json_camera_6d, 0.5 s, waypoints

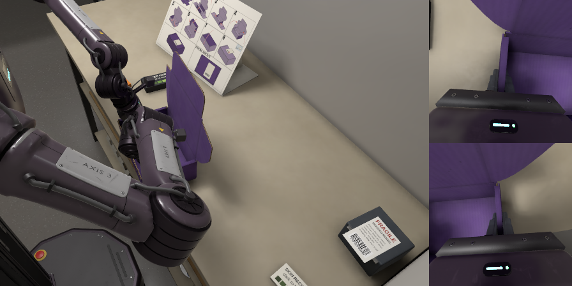R -105 88 948, 35 46 82, 43 70 -57, 9. L -204 -56 1091, 33 46 82, 43 70 -57, 9. Base. Camera 1665, 6 -65 -76
{"right": {"position": [-0.105, 0.088, 0.948], "rotation": [0.833, -0.552, -0.045, 0.432, 0.699, -0.570], "gripper": 0.009}, "left": {"position": [-0.204, -0.056, 1.091], "rotation": [0.840, -0.542, -0.031, 0.433, 0.702, -0.566], "gripper": 0.009}, "base": [0.000, 0.000, 0.000]}

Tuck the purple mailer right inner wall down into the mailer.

{"right": {"position": [-0.106, 0.098, 0.959], "rotation": [0.834, -0.551, -0.044, 0.431, 0.699, -0.570], "gripper": 0.008}, "left": {"position": [-0.204, -0.050, 1.097], "rotation": [0.833, -0.552, -0.044, 0.434, 0.699, -0.568], "gripper": 0.008}, "base": [0.000, 0.000, 0.001]}
